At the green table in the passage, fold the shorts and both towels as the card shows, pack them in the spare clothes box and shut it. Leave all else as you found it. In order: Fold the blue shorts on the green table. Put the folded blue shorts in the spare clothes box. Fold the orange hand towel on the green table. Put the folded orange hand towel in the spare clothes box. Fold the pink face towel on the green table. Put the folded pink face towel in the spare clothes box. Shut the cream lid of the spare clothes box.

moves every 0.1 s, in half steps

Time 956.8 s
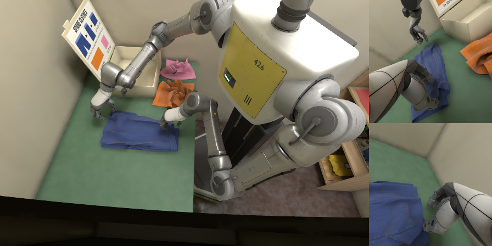C560 R406698375500600500426500433044t514521634i525580636m506581635r489581632e478643463 L490701363500600500600500503043t514479634i525420636m507420635r489419632e546672284

R502510506500490500500 L494508506500504500500
R500514508500486500500 L492510507501506502500
R502514506500484500500 L489512505501506502500
R502516506500484500500 L492512507500506500500
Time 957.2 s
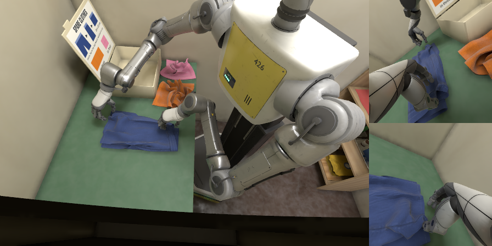C560 R406702377500600500434500425044t514521634i525580636m506581635r489581632e476641465 L487703365500600500600500499043t514479634i525420636m507420635r489419632e545671284

R502518506500484500500 L494514506500506500500
R501518504500484500500 L497516503500506500500
R503518501500486500500 L498516501500506500500
R503518501500490500500 L500516500
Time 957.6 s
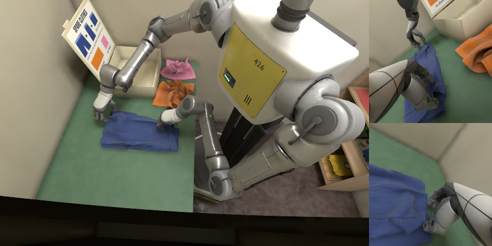C560 R406707378500600500443500418044t514521634i525580636m506581635r489581632e474638465 L486707366501600499600499495043t514479634i525420636m507420635r489419632e544671284

R503518501500494500500 L502518499e499498496
R504516499 L504518499e501500496
R504516499500498500500 L504516499e503502497
R502516499 L503516501e504502499
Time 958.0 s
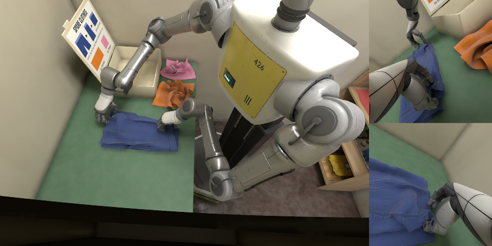C560 R406711378501600500445500417044t514521634i525580636m506581635r489581632e474639464 L486711366500600499600500495043t514479634i525420636m507420635r489419632e545671283

R502512499501498502500 L503514501e502500499
R502506499
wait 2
R504498499t501503500i500497500m500498500r500498500 Lt500498500i500503500m500502500r500503499
Rt501506500i500494500m500495500r500495500 L501500497t501495500i500506500m500505500r500506499
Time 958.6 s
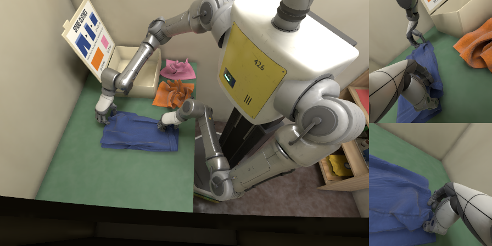C560 R406712378500600500445500416043t514521634i525580636m506580635r489581632e474640463 L486713366500600499600500495042t514479634i525420636m507420635r489420632e545671283

Rr500495500 Li500506500
Rt501505500i500494500m500495500r500495500 L502498499t501495500i500506500m500505500r500505500
Rt501504500i500494500m500495500r500495500 Lt501496500i500507500m500505500r500504500
Ri500494500m500495500r500495500 Lt501496500i500507500m500505500r500504500
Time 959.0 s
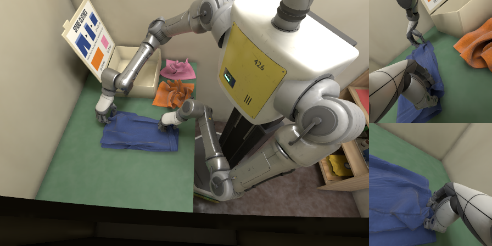C560 R406713378500600500445500416029t515528634i525572636m506574635r489574631e475640464 L486713366500600499600500495030t515473634i525427636m507427635r489427631e545671283

Rt501504500i500494500m500495500r500495500 Lt501496500i500507500m500505500r500504500
Rt501504500i500494500m500495500r500495500 Lt501496500i500507499m500505500r500504500
Rt501504500i500494500m500495500r500495500 Lt501496500i500507499m500505500r500504500
Rt501504500i500494500m500495500r500494500 Lt501496500i499507500m500505500r500504500
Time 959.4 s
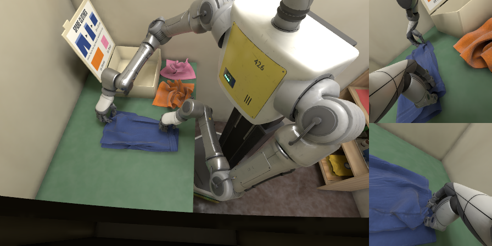C560 R406713378500600500445500416018t515532634i525565636m506568635r489568632e475640464 L486713366500600499600500495018t515469634i525436635m507433635r489431631e545671283

Rt501504500i500493500m500495500r500494500 Lt501495500m500505500r500504500
Rt501504500i500493499m500495500r500494500 Lt501495500i500506500m500505500r500504500
Rt501504500i500493499m500495500r500494500 Lt501495500i500507499m500505500r500504500
Rt501504500i500494499m500495500r500494500 Lt501495500i500507499m500505500r500504500
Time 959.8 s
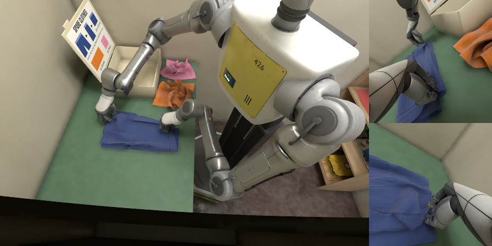C560 R406713378500600500445500416007t516536634i525557636m506562636r489561632e475640464 L486713366500600499600500495006t516463634i525442636m507439636r489436631e545671283

Rt501505500i500495500m500495500r500494500 Lt501495500i500506499m500506500r500504500
Rt501505500i500495499m500494500r500494500 Lt501495500i500505499m500506500r500504500
Rt501505500m500494500r500494500 Lt501495500m500506500r500504500
Rt501507500m500494500 Lt501494500m500506500r500504500
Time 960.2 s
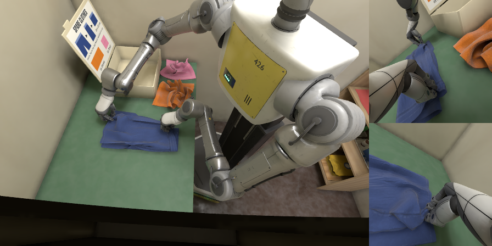C560 R406713378500600500445500416001t516538635i526554636m506556636r489554632e475640464 L486713366500600499600500495000t517460635i526446636m507445636r489441631e545671283

Rt501504499i499499500m500498499 Lt501492499r500505500
Rt502517495i497491497m500495497 Lt501489497i498507498m499504498r500506500
Rt504529488i495484493m499490495 Lt503476491i496513495m499509495
Rt505537483i494479490m499488494 Lt504465484i494519491m499512493
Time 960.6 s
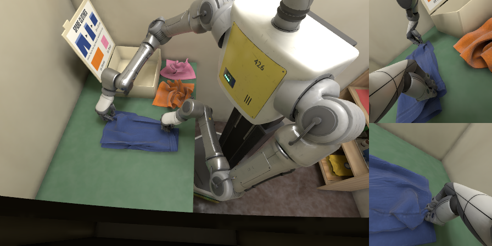C560 R406713378500600500445500416000t517539635i525553635m507554636r489551632e475640464 L486713366500600499600500495000t517459636i526446636m506446637r489447631e545671283

Rt505537482 Lt505463482i493520490m499512493
Rt505537483 Lt505464482
Rt505536483 Lt505464482
Rt505536483 Lt505465483
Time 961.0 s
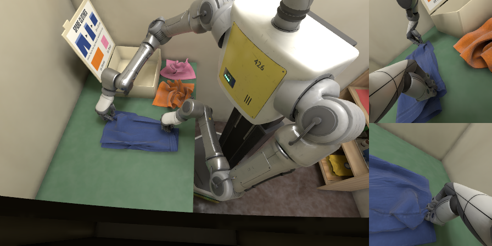C560 R406713378500600500445500416000t517540635i525554636m507553636r489551632e475640464 L486713366500600499600500495000t517457635i526446636m506447636r489448631e545671283

Rt505536483 Lt504465483
Rt505536483 Lt504465483
Rt505536483 Lt504465483
Rt505536483 Lt504465483
Rt505536483 Lt504465483
Rt505536483 Lt504465483
Rt505536483 Lt504465483
Rt505536483 Lt504465483
Rt505536483 Lt504465483
Rt505536483 Lt504465483
Rt505536483 Lt504465483
Rt505536483 Lt504465483
Rt505536483 Lt504465483
Rt505536483 Lt504465483
Rt505536483 Lt504465483
Rt505536483 Lt504465483
R502496499t505536483 L504498499t504465483
R501494502t505536483 L506494498t504465483
R499492504t505536483 L508492500t504465483
R499490504t505536483 L508492500t504465483
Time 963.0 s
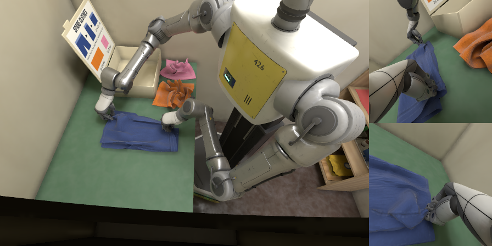C560 R406712378500600500445500416000t517540635i525554636m507553636r489551632e474639464 L487712366500600499600500495000t517457635i526446636m506447636r489448631e545671283

R498490507t505536483 L508490500t504465483
R498490507t505536483 L508488500t504465483
R498488507t505536483 L510490499t504465483
R498488507t505536483 L510490499t504465483
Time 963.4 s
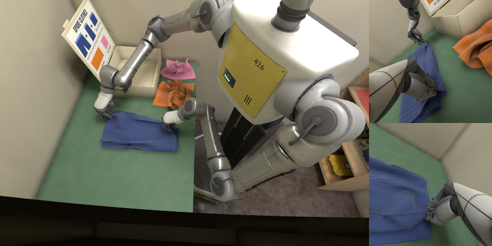C560 R405710380500600500445500416000t517540635i525554636m507553636r489551632e474638465 L489710366500600499600500495000t517457635i526446636m506447636r489448631e546671283

R497490505t505536483 L510490499t504465483
R499490504t505536483 L508490498t504465483
R499490504t505536483 L508490498t504465483
R499492504t505536483 L508490500t504465483
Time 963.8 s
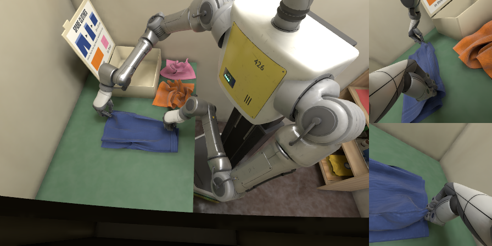C560 R404708381500600500445500416000t517540635i525554636m507553636r489551632e473636466 L490708366500600499600500495000t517457635i526446636m506447636r489448631e546671283

R501492504t505536483 Lt504465483
Rt505536483 L504496499t504465483
Rt505536483 L504498499t504465483
Rt505536483 Lt504465483
R502498499t505536483 Lt504465483
Rt505536483 Lt504465483
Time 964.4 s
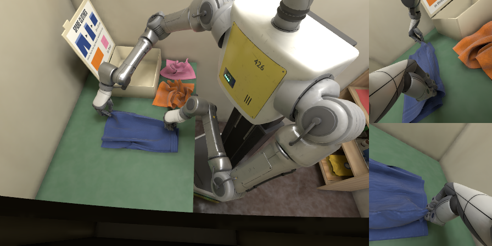C560 R404708382500600500445500416000t517540635i525554636m507553636r489551632e473635467 L490708366500600499600500495000t517457635i526446636m506447636r489448631e546671283

R503496503498502501500t505536483 L506498500t504465483
R504496507497504499500t505536483 L511496501500498500500t504465483
R505496511497506499500t505536483 L513496500t504465483
R505496511498508501500t505536483 L513498500500498500500t504465483
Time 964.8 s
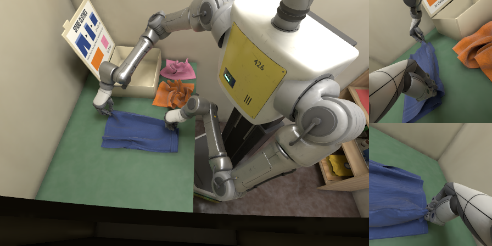C560 R404708383501600499443499418000t517540635i525554636m507553636r489551632e475635468 L492707366500600499600500496000t517457635i526446636m506447636r489448631e547672283

R503496510498508501500t505536483 L511498501500496500500t504465483
R503498510498508501500t505536483 L511498501t504465483
R505498511498510501500t505536483 L511498501501498502500t504465483
R505496511498510501500t505536483 L510498499500496500500t504465483
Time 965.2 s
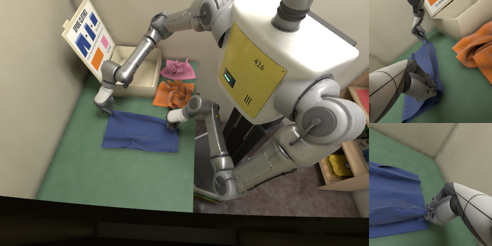C560 R404707386500600497438498422000t517540635i525554636m507553636r489551632e478637470 L493707366500600500600500498000t517457635i526446636m506447636r489448631e549673284

R505496509498510501500t505536483 L510498499t504465483
R504498507498508501500t505536483 L510498499500498500500t504465483
R504500507496508501500t505536483 L508500500500498500500t504465483e498500501
R504498507496508501500t505536483 L506502500500496500500t504465483e498500501
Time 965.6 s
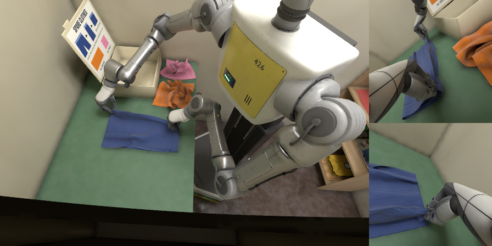C560 R405707388500600495432496426000t517540635i525554636m507553636r489551632e481639471 L495707366500600500600500500000t517457635i526446636m506447636r489448631e550673284

R504502505498508501500t505536483 L506504500t504465483
R504504505498508501500t505536483 L506506500500498500500t504465483
R503506503497508499500t505536483 L506508498500498500500t504465483
R503508503497506499500t505536483 L506508498500498500500t504465483
